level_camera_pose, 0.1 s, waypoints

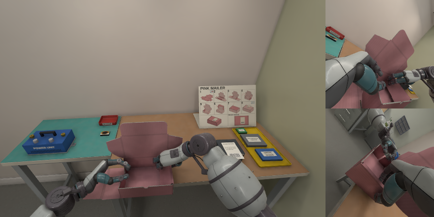R 21 629 468, -11 92 38, -99 -8 -11, 39, tips 21 30 153, 29 88 154, 6 90 154. L -168 599 409, 98 21 7, 4 17 -99, 21, tips 25 -40 153, 30 -80 154, 7 -82 154. Base. Head 9 32. Camera 686, 0 53 85, 100 0 0
R505657367489592538401492489039t500500500i500500500m500500500 L458650352598521507504517401021t500500500i500500500m500500500 B500500500 E500500

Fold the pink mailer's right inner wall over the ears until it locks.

R505661367495591542400499491032t501505499i500498499m500497499 L458651352598521507504514401024t496504501m499501500 E498500
